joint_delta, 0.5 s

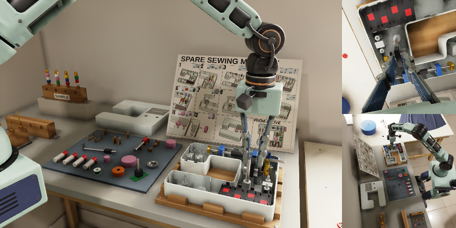R joints 19 48 -26 83 24 53 114, 500 -338 92, 1 -1 -100, -25 97 -1, 19. Torso joints 360. Base. Camera -104 -544 449, 74 56 -37, 60 -80 -2

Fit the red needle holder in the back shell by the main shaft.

R486435537542446505340500
